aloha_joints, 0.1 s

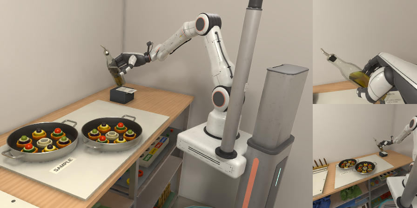R joints 11 26 98 68 65 -76, 726 136 212, -2 81 -58, 98 13 15, 54, tips 21 29 176, 30 104 178, 6 104 178, -18 104 173, -39 101 155. Torso joints 530. Base. Camera -501 1053 599, 65 -68 -35, -70 -71 8
[0.187, 0.459, 1.716, 1.184, 1.136, -1.324, 0.40, 0.021, 0.029, 0.176, 0.030, 0.104, 0.178, 0.006, 0.104, 0.178, -0.018, 0.104, 0.173, -0.039, 0.101, 0.155, 0.530, 0.000, 0.000, 0.000]

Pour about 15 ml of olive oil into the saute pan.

[0.143, 0.360, 1.799, 1.068, 1.099, -1.324, 0.29, 0.024, 0.069, 0.164, 0.030, 0.081, 0.172, 0.006, 0.092, 0.174, -0.018, 0.097, 0.172, -0.039, 0.101, 0.155, 0.530, 0.000, 0.000, 0.000]
